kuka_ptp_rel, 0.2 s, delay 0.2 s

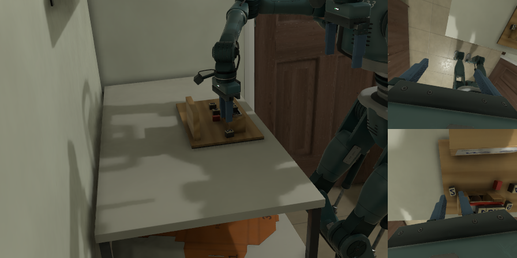R joints 95 16 -111 80 -82 71 53, 502 -52 87, 0 0 -100, 17 -99 0, 30. L joints -14 119 43 123 -52 94 -131, 310 278 348, 0 0 -100, 0 -100 0, 110. Torso joints 394. Base. Camera 811 1126 618, -15 -89 -42, -98 19 -6

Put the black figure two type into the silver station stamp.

R: PTP_REL {A1 -0.26, A2 -0.07, A3 -0.12, A4 -0.13, A5 -0.17, A6 -0.22, A7 0.00}
